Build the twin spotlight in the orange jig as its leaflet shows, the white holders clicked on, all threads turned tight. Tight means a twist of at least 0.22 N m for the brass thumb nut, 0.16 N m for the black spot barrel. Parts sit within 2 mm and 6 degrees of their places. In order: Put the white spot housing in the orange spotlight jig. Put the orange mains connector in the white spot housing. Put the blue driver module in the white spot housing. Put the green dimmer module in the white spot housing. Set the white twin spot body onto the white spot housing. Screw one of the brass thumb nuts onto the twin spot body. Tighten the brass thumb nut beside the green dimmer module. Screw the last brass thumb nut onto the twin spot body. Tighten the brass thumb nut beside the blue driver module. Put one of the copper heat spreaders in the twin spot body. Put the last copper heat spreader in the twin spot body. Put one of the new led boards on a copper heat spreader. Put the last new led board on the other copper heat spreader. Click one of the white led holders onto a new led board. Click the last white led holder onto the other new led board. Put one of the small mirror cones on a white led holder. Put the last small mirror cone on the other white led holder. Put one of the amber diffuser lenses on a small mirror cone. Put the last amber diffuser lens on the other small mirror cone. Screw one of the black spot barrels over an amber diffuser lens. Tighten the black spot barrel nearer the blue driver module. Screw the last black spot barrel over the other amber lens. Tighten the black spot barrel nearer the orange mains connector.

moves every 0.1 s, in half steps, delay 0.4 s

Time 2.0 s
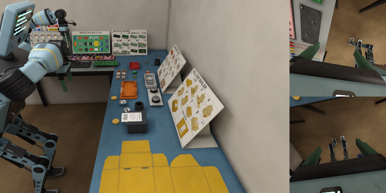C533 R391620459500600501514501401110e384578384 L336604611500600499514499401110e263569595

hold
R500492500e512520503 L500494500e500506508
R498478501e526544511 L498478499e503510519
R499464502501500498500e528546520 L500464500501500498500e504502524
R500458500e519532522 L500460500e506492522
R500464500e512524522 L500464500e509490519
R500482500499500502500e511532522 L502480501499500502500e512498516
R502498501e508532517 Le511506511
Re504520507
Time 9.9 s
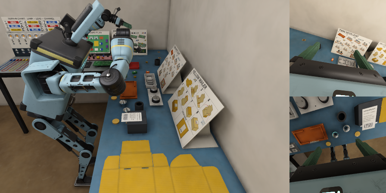C533 R471611485501600501507501400110e465591416 L470572629592538506510494401110e356591642

L512464518568500479500e496518499
L546482490579508484500e515506504
L566498462584514488500e523500508
L572512441586520490500e532500511
L569524423586526490500
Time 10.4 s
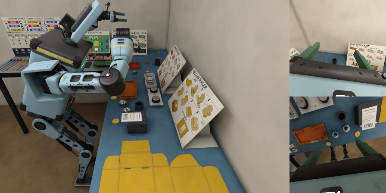C533 R471611485501600501507501400110e464591416 L459557640596509526522529407110e345597639

L560536409580530489500
L549546406565536489500
L537550413544540489500
L526548428522544494500
L515542444503544497500
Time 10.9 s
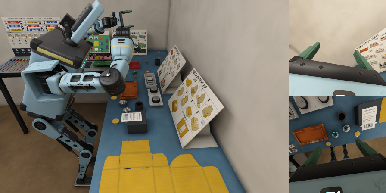C533 R471611485501600501507501400110e465591416 L476559626599484504516586451110e352598641

L506538454490544499500
L497530458489546501500e522500504
L486526453497546497500
L474522437511546489500
L460518420531548477500
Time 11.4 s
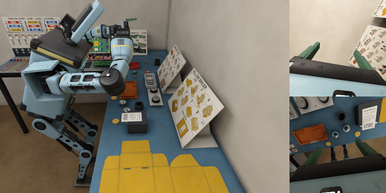C533 R471611485501600501507501400110e465591416 L484571606590479463510595470110e359597643

L447524407551550464500
L439532406560548456500
L438542417563544453500
L439552429563542453500
L443558445560542454500
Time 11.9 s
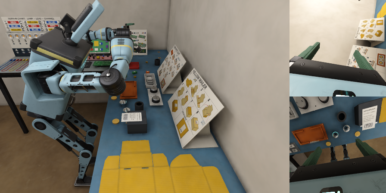C533 R471611485501600501507501400110e465591416 L477577589563479426508597479110e365598644

L449564459559542458500
L457568476558542462500
L463570490558540464500
L468568504555538467500e529500500
L475566514554536471500
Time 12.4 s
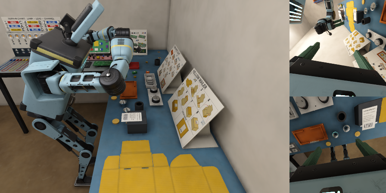C533 R471611485501600501507501400110e465591416 L460591570524511404550584522110e373599645

Re502500501 L481562524553534473500e525488499
Re502502501 L487554532550532476500e523486498
L493546540549530480500e525490499
L497542543548528484500e526494497
L500532544545526486500e523492498
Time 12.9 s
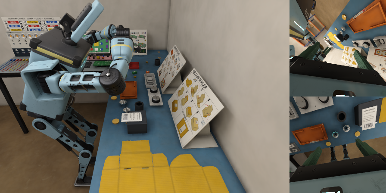C533 R471611485501600501507501400110e464591416 L452609570501555416582547532110e381600644

L504524545541522486500e519492497
Re501500498 L506520547539520488500e516490496
L506514547538518490500
L507506543535514493500
L508502539531512494500
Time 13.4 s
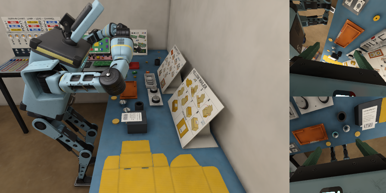C533 R471611485501600501507501400110e464591416 L450620581495585448595519523110e387597644

L508500538528512495500
L506498533526510495500
L505496528522508496500
L505494526519506497500
L504494522515504498500
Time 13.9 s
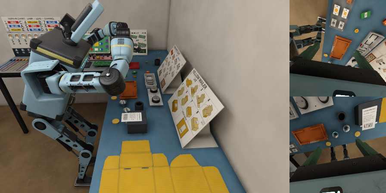C533 R471611485501600501507501400110e464591416 L452623593497598478599505512110e391595643

L504496516513502499500
L503498511509502498500e501492498
L502498507506502500500
hold
hold
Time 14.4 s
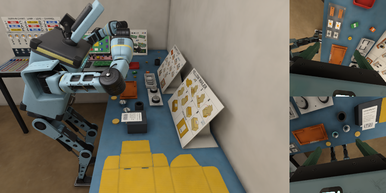C533 R471611485501600501507501400110e464591416 L454622600499600496600501507110e394594642

hold
L519514493
L542528483
L568546471
L587558462501500498500e571502476
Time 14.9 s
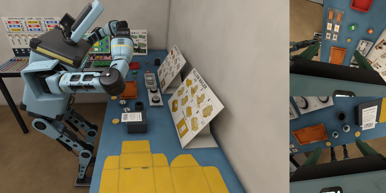C533 R471611485501600501507501400110e464591416 L454622601500600500600500505110e394593642

L597566458e579502468
L598566459
L598566459
L601568457
L601570457
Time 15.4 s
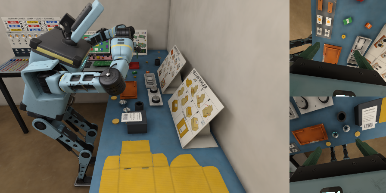C533 R471611485501600501507501400110e464591416 L470633594500600500600500506110e406594638

L599566457
L589560462
L575550469
L551534479
L528518487
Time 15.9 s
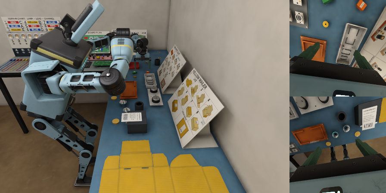C533 R471611485501600501507501400110e465591416 L497651583499600500600501506110e429598625

L514506495
hold
hold
hold
hold
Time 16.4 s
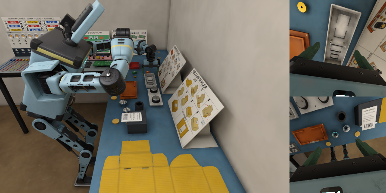C533 R471611485501600501507501400110e465591416 L511661576500600500600500506110e442603611

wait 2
L497520503
L495540505498502501500e497512503
L497554503
L499550502500500500500
L500540500
L500522500
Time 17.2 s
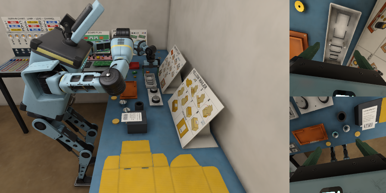C533 R471611485501600501507501400110e464591416 L511664577500600500600500506110e442604611

L500510500
hold
hold
L500500500500500500460
L500500500500500500460
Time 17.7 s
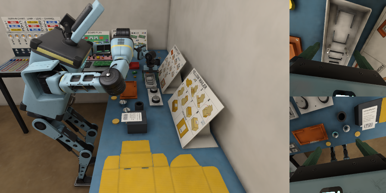C533 R471611485501600501507501400110e464591416 L511674577500600499600500505110e442608611

L500500500500500500460
L500500500500500500460
L500500500500500500490
L500500500500500500490
L500500500500500500490
hold
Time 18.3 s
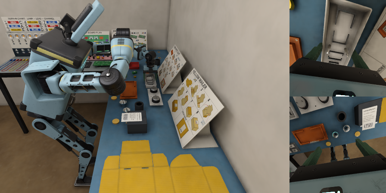C533 R471611485501600501507501400110e464591416 L511674577500600499600500505090e442609611

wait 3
L498478499
L497452497
L487424486
L473408472
L456408455
L442422440500498500500
L427450426e489472511
L418476419500500500500e495482505
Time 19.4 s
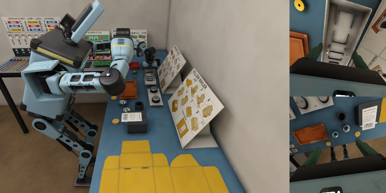C533 R471611485501600501507501400110e464591416 L509662575500600499600500505090e441605612

L418498415e500494500
L417514417e509504490
L428534428e512514487
L445550443e512522487
L468570466e509532490
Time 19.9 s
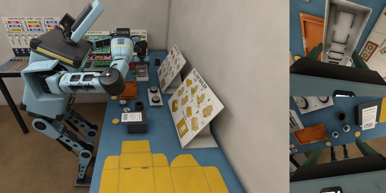C533 R471611485501600501507501400110e464591416 L491648557501600500600499506090e439596615

L489572489e503534497
L497554497
L498530499
L500512500
hold
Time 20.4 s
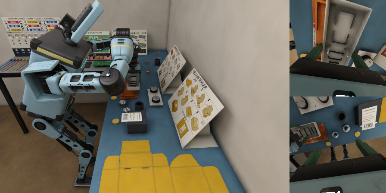C533 R471611485501600501507501400110e464591416 L476660543500600500600500506090e441601612

hold
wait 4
L485500500
L469502498
L461502500
L461502500
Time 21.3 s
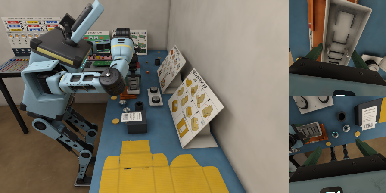C533 R471611485501600501507501400110e464591416 L476667543500600500600500506090e441605612

L471502498
L484500500
L492500500
hold
hold
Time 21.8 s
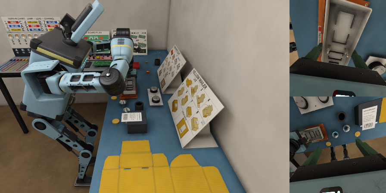C533 R471611485501600501507501400110e464591416 L468667542500600500600500506090e440605614

hold
L500502500
L500506500500498500500
L500508500
L500508500
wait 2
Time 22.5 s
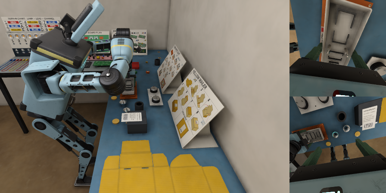C533 R471611485501600501507501400110e464591416 L467668542500600500600500506090e439606615

hold
L500506500
L500512500
L500512500500502500500
L500506500
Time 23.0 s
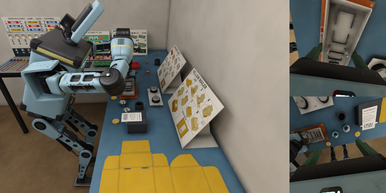C533 R471611485501600501507501400110e464591416 L467669542500600500600500507090e439607615

L500502500
hold
hold
L500500500500500500511
hold
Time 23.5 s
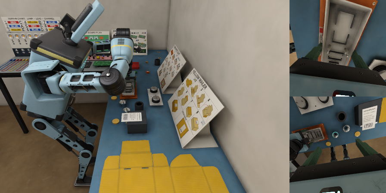C533 R471611485501600501507501400110e464591416 L467672542500600500600500506090e439608614

hold
hold
hold
hold
L500478500
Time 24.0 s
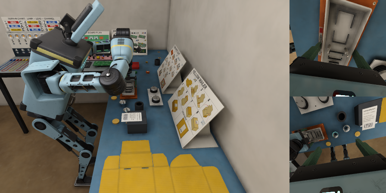C533 R471611485501600501507501400110e464591416 L467672542500600500600500506101e439608614

L499452502e499470504
L506436510
L512434524500502500500
L526446555500508500500
L541460586502512501460
L550476605502512501460
L553488610500514500460
L554496612500514500461e462496531
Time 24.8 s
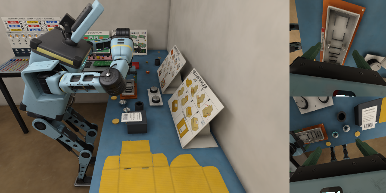C533 R471611485501600501507501400110e464591416 L468660545500600500600500505101e438601616

L555500610502514501500
L555500610502514501500
L554500612502514501500
L554500612502514501500
L555506610501514498500
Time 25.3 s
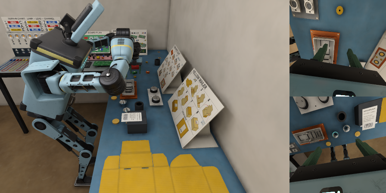C533 R471611485501600501507501400110e464591416 L481653572500600499600500493056e426599627

L552526604501514498500
L546548596502512501500
L539562577502510501500
L532562558502508499500
L519544536502506499500
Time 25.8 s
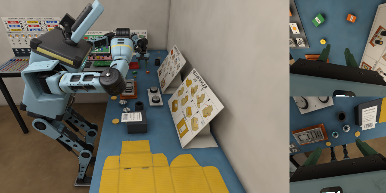C533 R471611485501600501507501400110e464591416 L496654602500600499598500480046e424600629

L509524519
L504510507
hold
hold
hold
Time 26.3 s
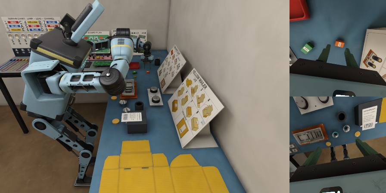C533 R471611485501600501507501400110e464591416 L505667621500600500596500472046e428606625

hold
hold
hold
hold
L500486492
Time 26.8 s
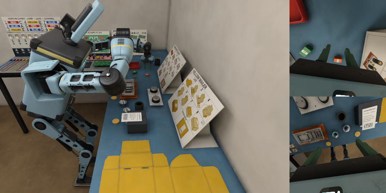C533 R471611485501600501507501400110e464591416 L506669622500600500596500472046e429606625

L500472479500498500500e499482502
L498476454500492500500e500482500
L496490432500488500500
L498506433498488499500
L497520449500492500500
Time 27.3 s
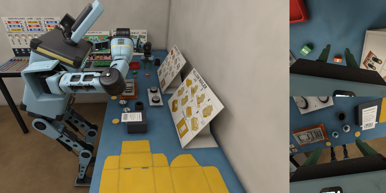C533 R471611485501600501507501400110e464591416 L506667620500600500596500472046e429606625

L500522471500496500500
L501516488
L501510498
hold
hold
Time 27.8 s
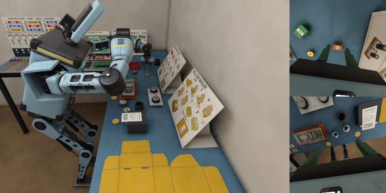C533 R471611485501600501507501400110e464591416 L505667606500600500598500480046e430605624

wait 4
L499518498
L498534493
L498534493
L501520498
L500510500
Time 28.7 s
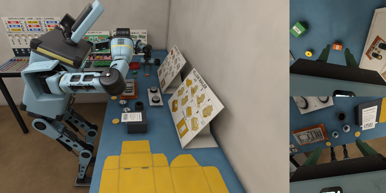C533 R471611485501600501507501400110e464591416 L505669605500600500598500481046e430606624

hold
hold
L500500500500500500460
L500500500500500500460
L500500500500500500462
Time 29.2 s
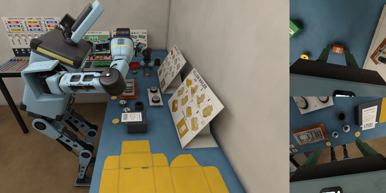C533 R471611485501600501507501400110e464591416 L505675604500600500598500481046e431608623

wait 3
L499478498
L496452491500498500500
L489426472500496500500
L478414450500496500500
L468418429500494500500
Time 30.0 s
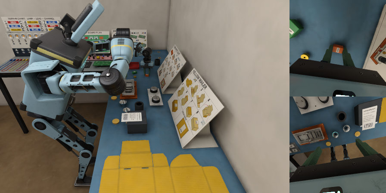C533 R471611485501600501507501400110e464591416 L505675604500600500598500481031e430608623

L462436413498492501500e500470500
L457462401498490501500e508478492
L451484391499490502500e514488487
L450496387500490500500e519496482
L450500389498490501500e528498474
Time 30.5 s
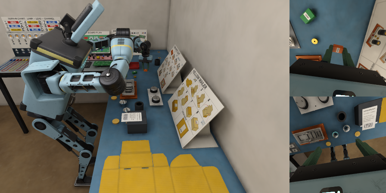C533 R471611485501600501507501400110e464591416 L500657594501600500599499484031e429601625

L452496389498490501500
L450498389498490499500
L450498387498490499500
L450502389500490500500
L451514391499490502500e547500434
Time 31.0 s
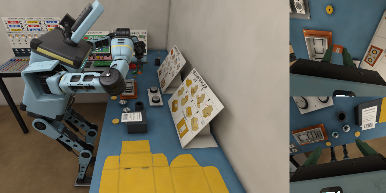C533 R471611485501600501507501400110e464591416 L487651566500600500600500493031e433598621

L456530397498490499500e543506435
L464546420498492499500e534518445
L476556450
L490544476
L498528493
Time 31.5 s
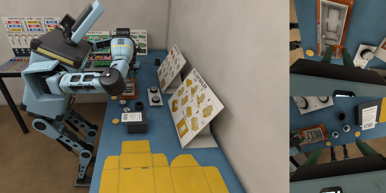C533 R471611485501600501507501400110e465591416 L474652536500600500600500503031e444597608

L500514500
hold
hold
hold
hold
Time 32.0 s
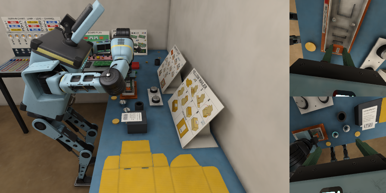C533 R471611485501600501507501400110e465591416 L468663524500600500600500506031e450603599

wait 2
L499514498
L500526494
L500526494
L499518496
L499514498
L500512500
L500510500
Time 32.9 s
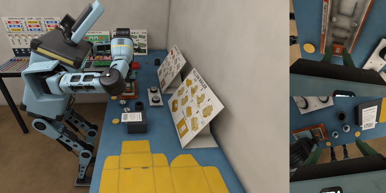C533 R471611485501600501507501400110e465591416 L468667523500600500600500506031e450605598

L500510500
L500510500
L500508500
L500504500
hold
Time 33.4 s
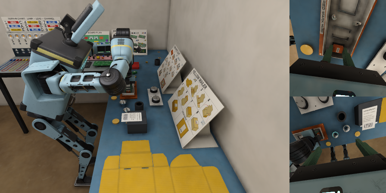C533 R471611485501600501507501400110e465591416 L468671522500600500600500506031e450607598

hold
L500502500499500502510
L500502500499500502507
L500500500500500500500
hold
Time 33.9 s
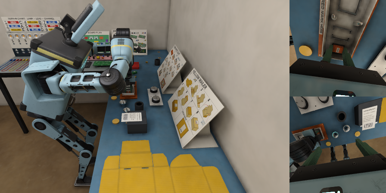C533 R471611485501600501507501400110e465591416 L468672522500600500600500506031e450608598

hold
hold
R500504477500512500500e491490473 L500476500
R499510450500528500500e479480440 L499450502
R499514419500546500500e460462404 L496432515
R500520396500558500500e437450383 L491430539e489478516
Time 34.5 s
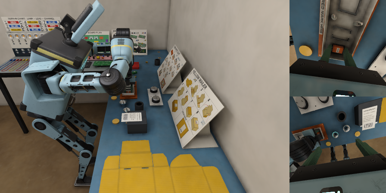C533 R471611485501600501507501400110e465591416 L468672523500600500600500506038e450608598

R499520384500564500500e419448378 L486438573e461464566
R497520381499566502500e420478391 L478454602500500500500
R499518384500568500500e425506405 L476462618
R499526382499568502500e423526410 L473474621
R500522380500568500500 L477472622
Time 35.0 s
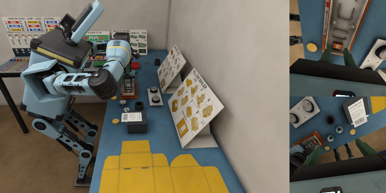C533 R471614469501600500475501403110e456584397 L467659526500600500600500506038e448602602

R500520380500568500500 L477472620
R500522380498568501500 L475474622
R500522380498568501500 L475474622
R499522382498568499500 L475474620
R500522380498568499500 L475474620
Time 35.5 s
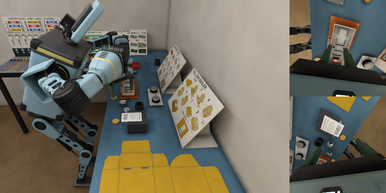C533 R471620436501600501422501437110e434585371 L461649557501600499600499506038e427596627

R500522380500568500500 L479476608
R498522379499568502500 L481480590
R500522380498568501500 L487486561
R501522382498566499500 L493494531
R501524382498566499500 L499498512
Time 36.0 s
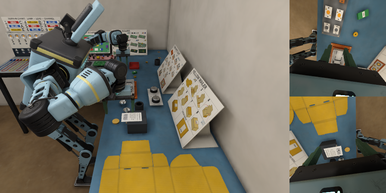C533 R471626404501600501400501497110e413594358 L454642589501600499600499506038e398598641

R500522380498568499500
R500522380498568499500
R500522380498568499500
R501522382498568499500 L500500500
R501522382498568499500
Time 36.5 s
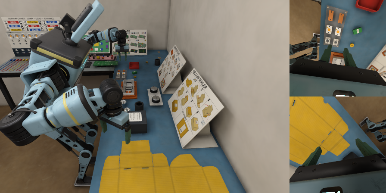C533 R470632371500600501418499557110e399599353 L451639603500600499600500506038e387599644

R502522380498566499500
R501522382496566499500
R503518397496558501500
R505516414498548499500
R505510445498532499500e535490510 Le502500501
